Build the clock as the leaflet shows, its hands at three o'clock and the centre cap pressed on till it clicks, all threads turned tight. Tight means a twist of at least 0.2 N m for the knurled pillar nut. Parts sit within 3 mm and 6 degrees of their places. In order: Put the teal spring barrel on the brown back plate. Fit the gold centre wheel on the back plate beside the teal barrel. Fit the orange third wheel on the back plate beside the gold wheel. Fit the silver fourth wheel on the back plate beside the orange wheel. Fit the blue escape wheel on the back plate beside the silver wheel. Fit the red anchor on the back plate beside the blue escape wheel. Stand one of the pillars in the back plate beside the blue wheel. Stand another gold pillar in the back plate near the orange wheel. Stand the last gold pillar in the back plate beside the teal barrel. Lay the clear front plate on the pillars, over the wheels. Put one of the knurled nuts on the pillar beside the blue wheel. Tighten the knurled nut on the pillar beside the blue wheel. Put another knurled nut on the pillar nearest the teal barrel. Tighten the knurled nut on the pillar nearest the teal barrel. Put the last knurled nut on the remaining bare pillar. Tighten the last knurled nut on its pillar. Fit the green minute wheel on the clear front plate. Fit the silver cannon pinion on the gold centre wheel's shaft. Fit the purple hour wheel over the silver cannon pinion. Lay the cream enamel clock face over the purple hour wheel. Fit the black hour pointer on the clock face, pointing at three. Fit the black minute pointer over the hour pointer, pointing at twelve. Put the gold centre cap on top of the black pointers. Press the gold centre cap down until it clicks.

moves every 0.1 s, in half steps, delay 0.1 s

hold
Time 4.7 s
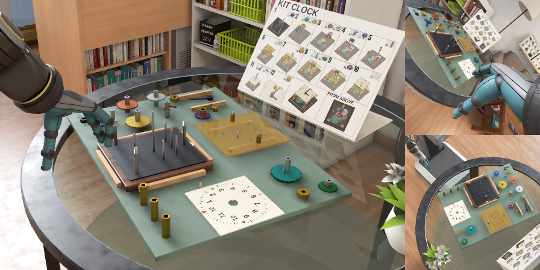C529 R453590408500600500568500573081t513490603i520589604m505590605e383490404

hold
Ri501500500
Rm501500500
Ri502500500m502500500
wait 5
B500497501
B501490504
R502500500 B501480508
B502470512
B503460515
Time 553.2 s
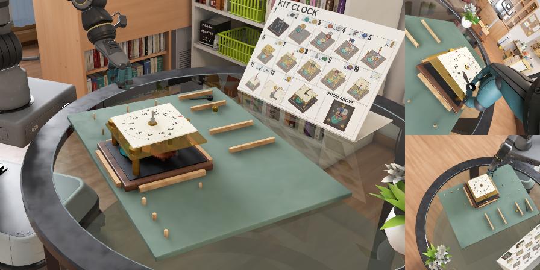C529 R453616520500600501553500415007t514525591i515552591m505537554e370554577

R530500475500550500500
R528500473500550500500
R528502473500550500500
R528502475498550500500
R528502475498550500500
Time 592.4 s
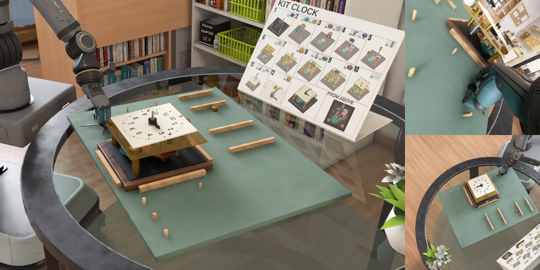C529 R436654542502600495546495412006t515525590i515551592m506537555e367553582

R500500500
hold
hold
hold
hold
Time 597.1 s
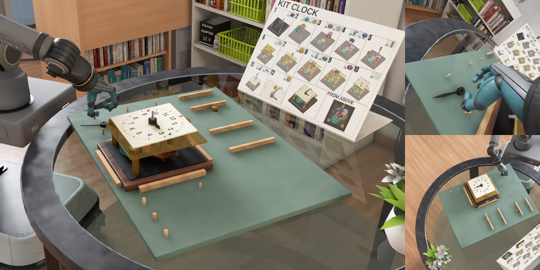C529 R437644542501600500564500577017t514519591i514560591m506537562e349575535

R500502502500458502500
R502500500500466502500
R502500500500476500500
hold
hold
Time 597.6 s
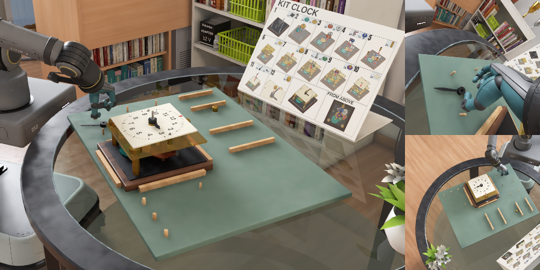C529 R437645542500600500545500589017t514519591i514560591m506537562e353579531

hold
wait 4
R500514502
R500528502500500502500
R500538502
R500538500
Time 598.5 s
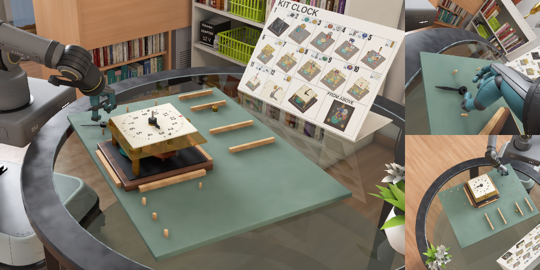C529 R437648543500600500544500590017t514519591i514560591m506537562e354581530

R500534500
R500528500
R500518500
hold
hold
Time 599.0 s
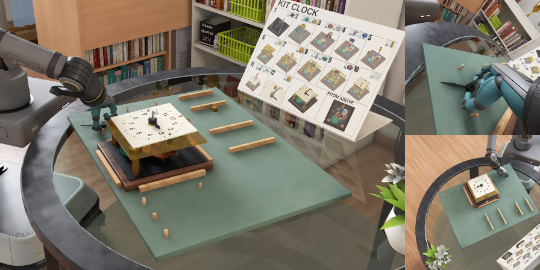C529 R437654543500600500544500590017t514519591i514560591m506537562e355583529

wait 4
Rt500504500i500495501
hold
hold
Rt500502500i501495500
Rt500502500i501495500
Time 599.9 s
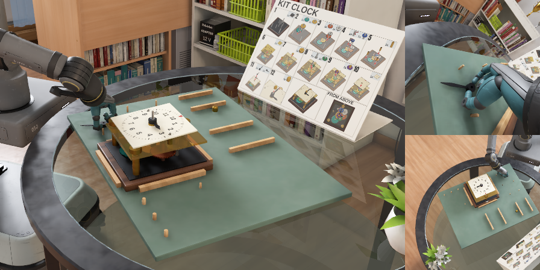C529 R437654543500600500544500590011t514523591i514556592m506537562e355582529

Rt500502500i500495500
Rt500503500i500495500
Rt500499499i500499499
Rt500501498i500497498m500500499
Rt501502498i501497498m500500497
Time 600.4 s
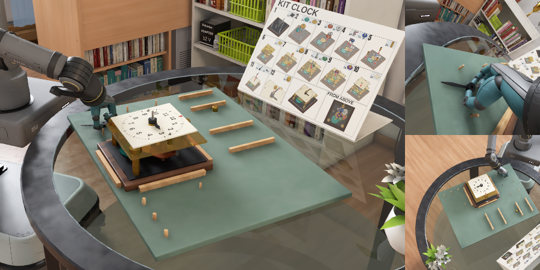C529 R437654543500600500544500590008t514524591i515552592m506537562e355582529

Rt501504499i501496499
Rm500500497
Rt500503499m500500497
Rt500504499i500496499
Rm500500497
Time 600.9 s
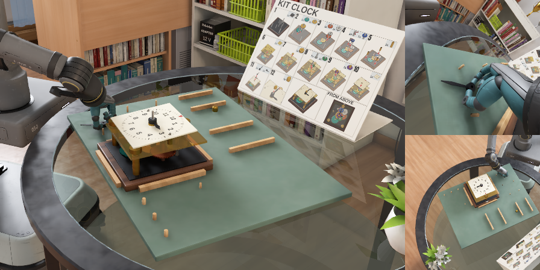C529 R437654543500600500544500590007t515525590i515551592m506537558e355582529

hold
hold
R502494500
R502484500
R502474500i501496498m500501499
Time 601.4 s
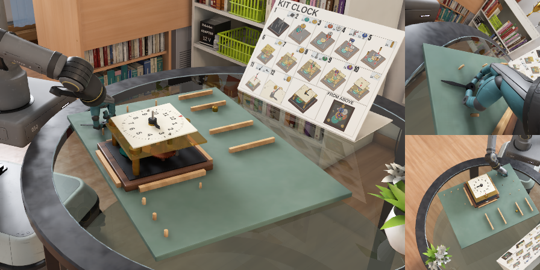C529 R437653543500600500544500590007t515525590i515551592m506537555e355582529

R502468500500502500500
R505460495500510500500
R509456490500520500500
R513460484500532500500
R517468479500540500500
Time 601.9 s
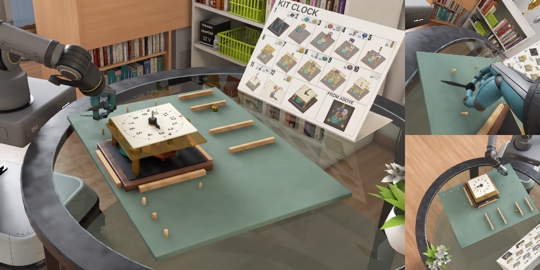C529 R438646542500600500550500586007t515525591i515551592m506538554e353580531

R520474476500546500500
R522474474500548500500
R522476474500550500500
R522476474500550500500
R520476476500550500500
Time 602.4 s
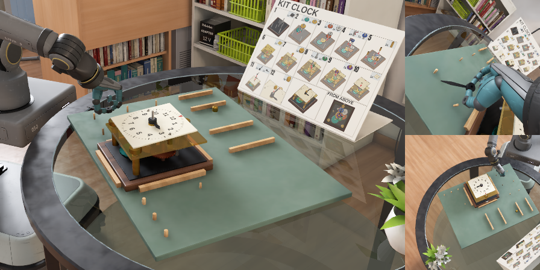C529 R442640536499600500578500562007t515525591i515551592m506538554e351573537

R520476476500550500500
R522476476500548498500
R522476474500548498500e511462545
R522476474500548498500e516462548
R520476474500550500500e519462552
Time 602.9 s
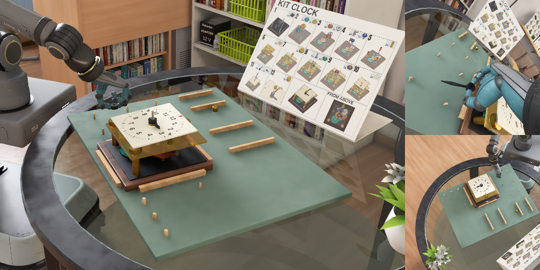C529 R447635531500600501595500531007t515525591i515551592m506538554e353565546

R522476474500550500500
R522476476500550500500
R522476476500548500500
R522476476498548500500
R522476474498548500500
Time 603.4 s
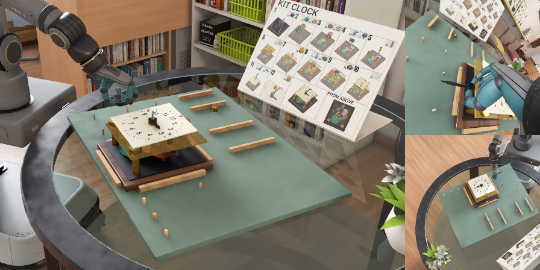C529 R451630526500600501600500495007t515525591i515551592m506538554e358559556

R522478476498550500500
R520480474500550500500
R520482476500546498500
R515486483500532498500
hold
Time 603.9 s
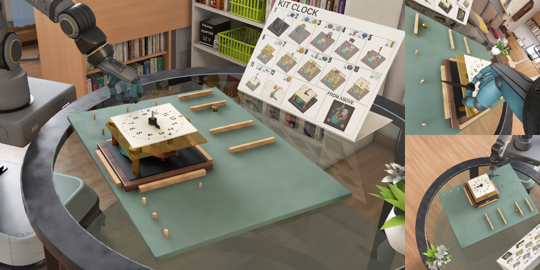C529 R455626521500600501593500464007t515525591i515551592m506538554e364556563

hold
hold
R500500498
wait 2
R507496491500516500500
R513490484500532500500
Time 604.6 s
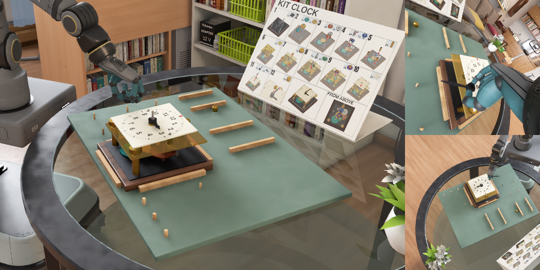C529 R456625520500600501591500459007t515525591i515551592m506538554e365556565

R521486478500546500500
R522486476500550500500e523506494
R522486476500550500500e521510482
R522486474500550500500e520512472
R522484474498550500500e523514468
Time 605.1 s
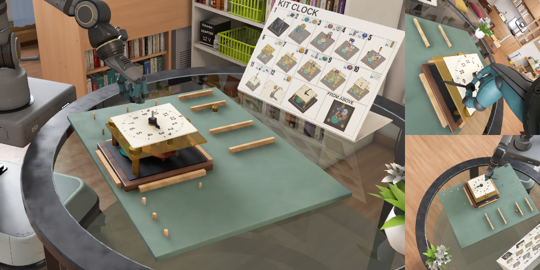C529 R460623516500600501574501433007t515525591i515551592m506538554e369557564

R522484474498550500500e524518464
R522486476498550500500e528524461
R522486476500550498500e532528458
R522486474500548498500e536532458
R520488474500548500500e542536461
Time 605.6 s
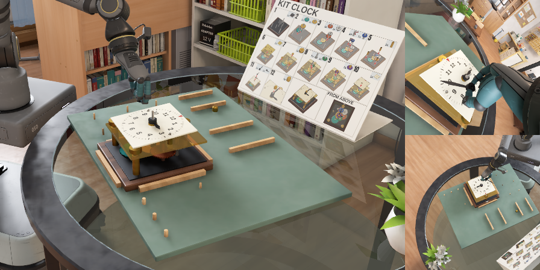C529 R465620510500600501543500410007t515525591i515551592m506538554e376562555

R520492474500548500500e548540462
R520494476500550500500e553546463
R522496476500550500500e558550468
R520498476498546500500e559552474
R517506481498536500500e550544482
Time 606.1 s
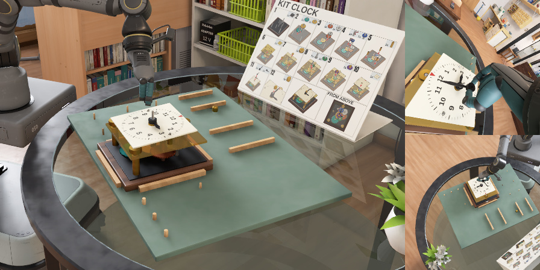C529 R469618505500600501509501400007t515525591i515551592m506538554e387572547

R510514486498526500500e535534488
R505514493e519520493
Re508508497
R500502500500502500500
hold
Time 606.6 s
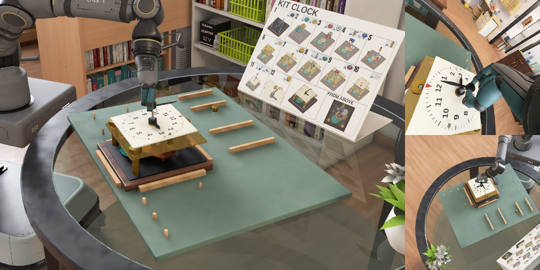C529 R471620504500600500497500400007t515525591i515551592m506538554e392576546

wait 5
R502506498500498500500
R501512496
R501512496
hold
hold
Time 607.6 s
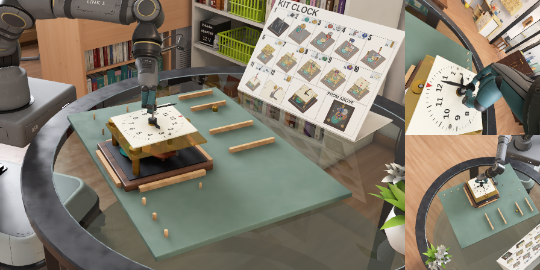C529 R471622503500600500497500400007t515525591i515551592m506538554e392576545

hold
hold
Rt499503499i501495497
hold
hold
R500498502
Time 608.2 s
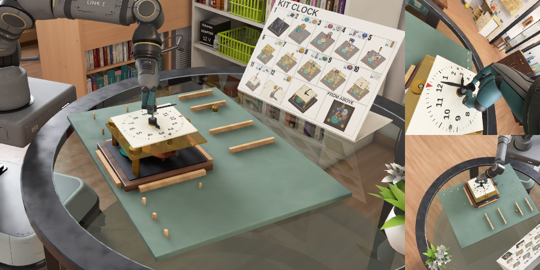C529 R471622503500600500497500400007t514525591i515551592m506538554e392576545

hold
R501500504
hold
R500504500
R500506500
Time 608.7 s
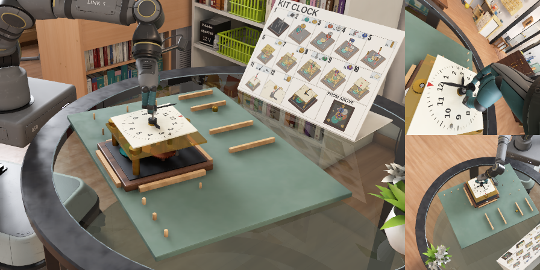C529 R471622504500600500497500400007t514525591i515551592m506538554e392576545

R500508498
R500508500
hold
R500504500
hold
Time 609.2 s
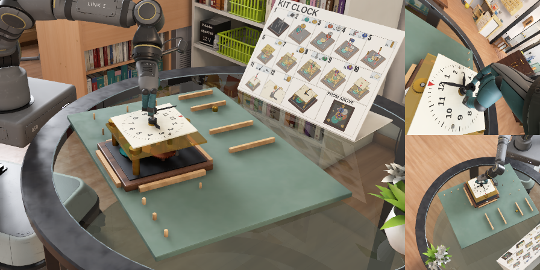C529 R471623504500600500497500400007t514525591i515551591m506538554e392577545

hold
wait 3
R500504500
R500508500500502500500
R500512500
R500514500500504500500
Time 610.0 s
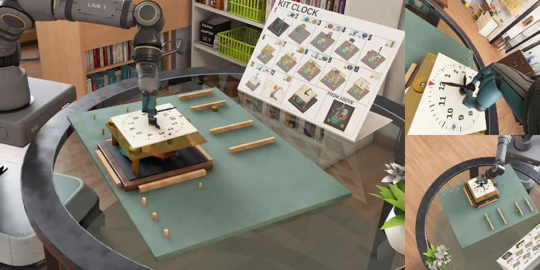C529 R471624504500600500497500400007t514525591i515551591m506538554e392577545

R500514500e500510490
R500512500500504500500e500512488
R498508500
R500504500
hold
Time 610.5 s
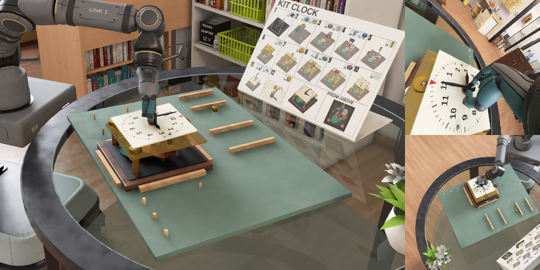C529 R471627504500600500495500400007t514525591i515551591m506538554e392578543

hold
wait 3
Rt500502499i500498499
Rt500499500i500499500
Ri500501500
Rt500498500i500502500
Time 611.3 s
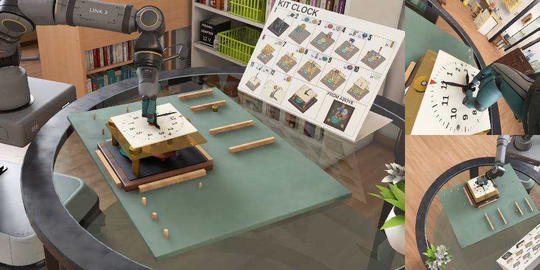C529 R471627504500600500495500400009t514523591i515552592m506538554e392579543

Rt500497500i500503500
Rt500497501i500503500
Rt499494500i499507500m500499503
Rt500496500m500500505
Rt500498499i499505500m500500505
Rm500500505
R500488500
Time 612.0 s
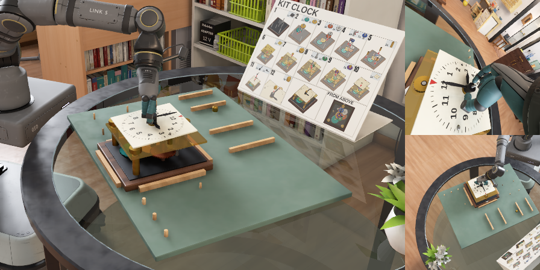C529 R471627504500600500495500400018t514518591i514560592m506537559e392579543

R500468500
R500450500
R500442500
R500452500
hold
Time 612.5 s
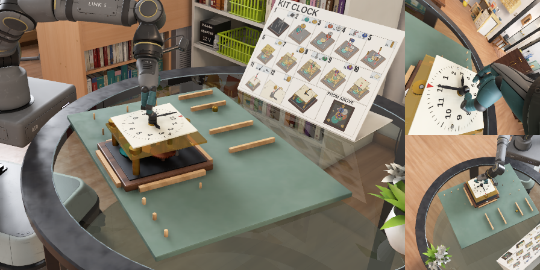C529 R471620504500600500495500400018t514518590i514561592m506537562e393577545

hold
hold
hold
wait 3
R506502509500490500500t500501500i500498499
R512504520500480500500t500504500i500496499m500500499
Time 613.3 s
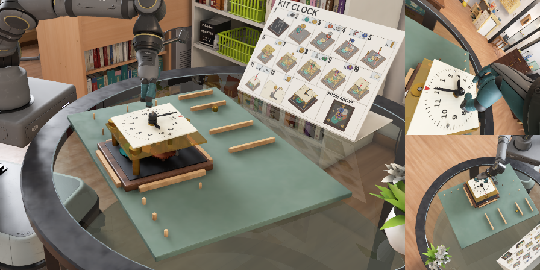C529 R471617504500600500496500400018t514518590i514560591m506537562e393577545

R522510535500468500500t500501500i500499500m500500501
R528514546500460500500t500503499i500497499m500500499
R533518553500454500500t500499500i500501500m500500501
R534518555502450500500
R534520555502450500500
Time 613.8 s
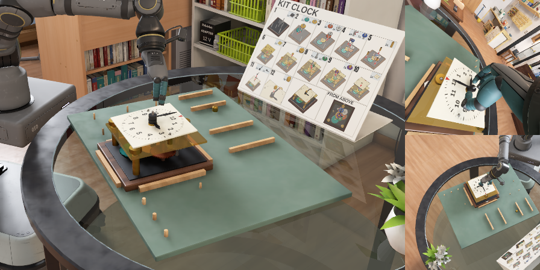C529 R476620512500600500520500402014t514520590i514558591m506537562e390575545

R534520555502450500500i500501501
R534520555500450500500
R534520555500450500500
R534520555500450500500
R534520555502452500500
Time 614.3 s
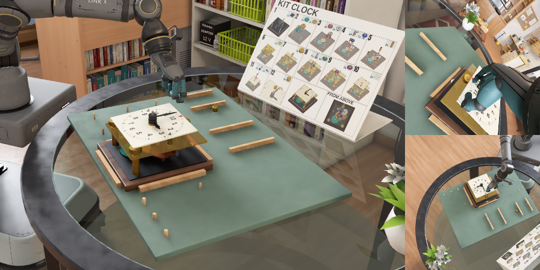C529 R484625525499600500557500418016t514519590i514559592m506537562e388576543

R534522555502452498500
R534522555502450498500
R534522555500450498500
R534522555500450500500
R534520555500450500500
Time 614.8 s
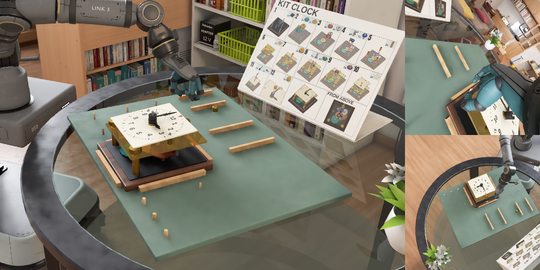C529 R491629537500600500582500443016t514519590i514559592m506537562e390579541

R534520555500450500500
R534520555500450500500
R534522555500452500500
R534522555502452500500
R533522553502452500500
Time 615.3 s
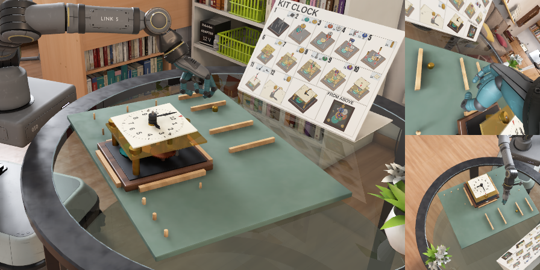C529 R497634547499600499596501473016t514519590i514559592m506537562e393584539

R534522555502450500500
R534522555500450500500
R534522555500450498500
R534520555500450498500
R531520554500452500500
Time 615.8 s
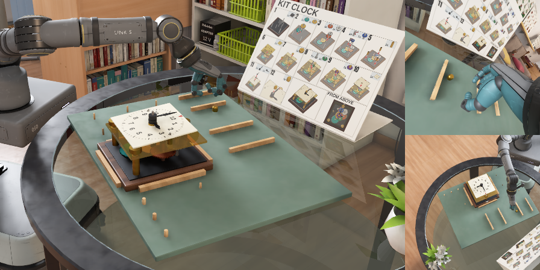C529 R505639560500600500599500512016t514519590i514559592m506537562e402595540

R531522552500454500500
R523526541500464500500
R517528530500474500500e521524519
R509522515e512508512
hold
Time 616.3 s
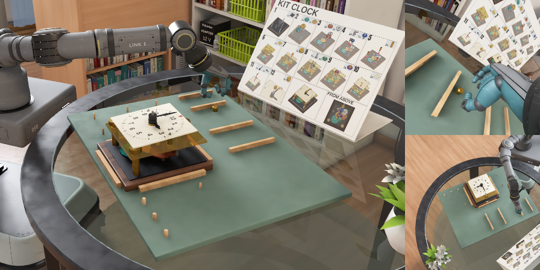C529 R509643568499600500593501536016t514519590i514559592m506537562e409601544

hold
R500500500502500498500
hold
hold
hold
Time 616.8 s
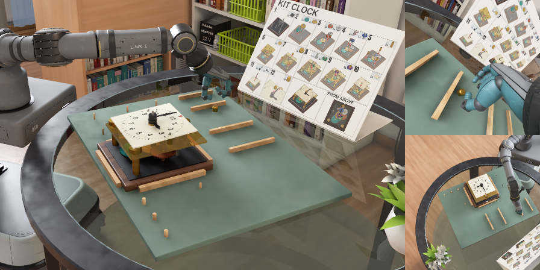C529 R510645569500600500593500537016t514519590i514559592m506537562e409601545

R500512498
R497528496
R497538496e499506496
R497538496e502502498
R500534498e500500500
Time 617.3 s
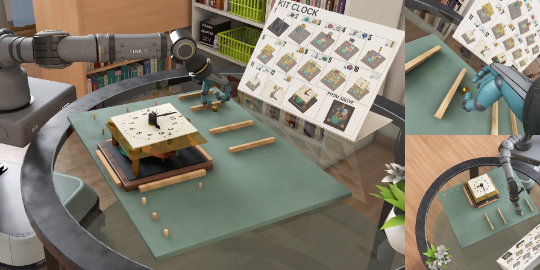C529 R510649568500600500593500537016t514519590i514559592m506537562e409602544

R500528498
R500520500
hold
hold
hold
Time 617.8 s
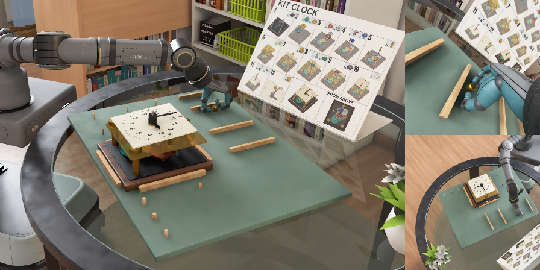C529 R510654568500600500593500537016t514519590i514559592m506537562e409603544

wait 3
Rt501505500i500495500
hold
hold
Ri500495500
Ri500495500
Rt500502500i501495500
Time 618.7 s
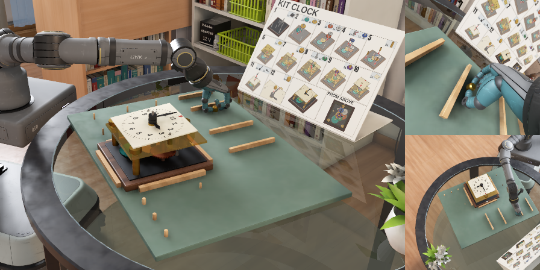C529 R510654568500600500593500537008t515524590i515553592m506537562e409603544

Rt500503500i501495500
Rt500503500i500499500
Rt500500499i500498499
Rt500502498i500497498m500500497
hold
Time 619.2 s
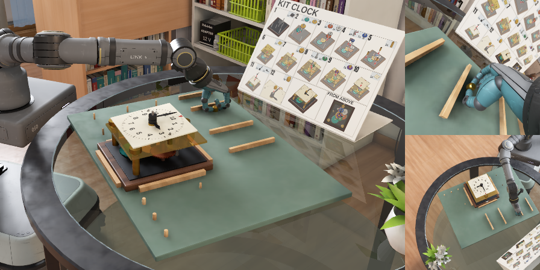C529 R510654568500600500593500537006t514525590i515550592m506537562e409603544

Rt501504499i501496499
Rm500500497
hold
Ri500496498m500500497
Rm500500497
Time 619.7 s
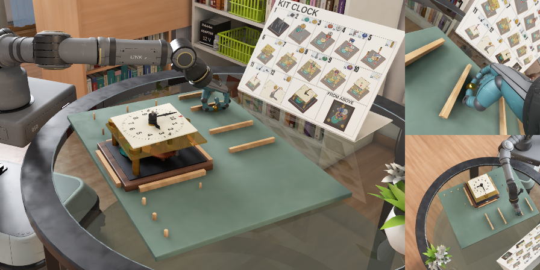C529 R510654568500600500593500537005t515526590i516549592m506537558e409603544

hold
hold
R500490498
R500482498
R500472500
R498468498
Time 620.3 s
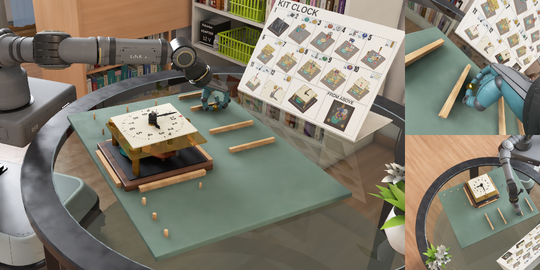C529 R510652568500600500593500537005t515526590i515549591m506537555e409602544

R489458486500508500500
R480450467500520500500
R469448448500532500500
R461452434500542502500
R455458424500546502500
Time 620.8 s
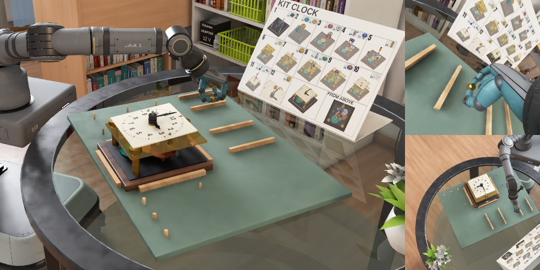C529 R506643563500600500597500526005t515526590i515549591m506537555e403594541

R452460421500548500500
R452460421500550500500
R452460421500550500500
R453460423500550502500
R452460421500550502500
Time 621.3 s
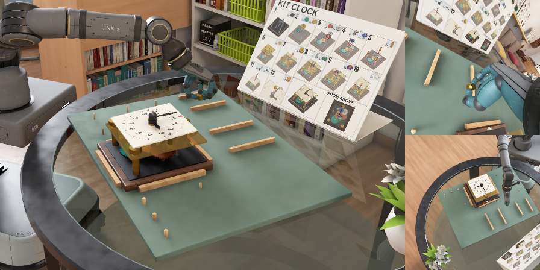C529 R498636548500600500600500494005t515526590i515549591m506537555e393584539

R453460423500550502500
R453462423500548500500
R453464423500548500500
R452468421498550500500
R452470421500550500500
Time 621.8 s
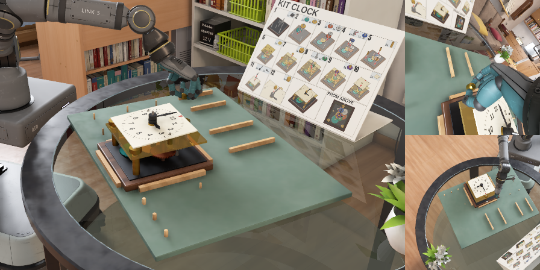C529 R488628531500600501591500459005t515526590i515549591m506537555e384575541

R453472423500550500500
R452472421500550500500
R453472423498548502500
R455474422498548502500
R457478426500546500500
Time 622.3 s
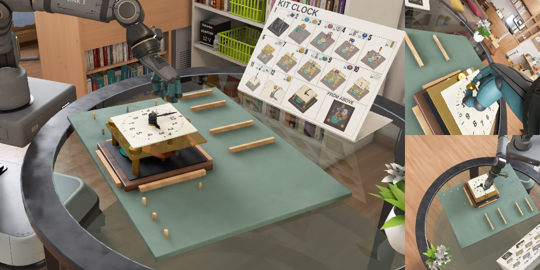C529 R477621513500600500568500427005t515526590i515549591m506537555e380570544

R466492441500538500500
R475504458500526500500
R486510478498514502500
hold
hold
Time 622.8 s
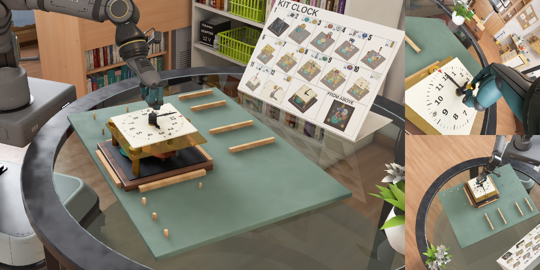C529 R471620503500600500551500414005t515526590i515549591m506537555e379570544

hold
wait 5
R500504500
R502510500
hold
hold
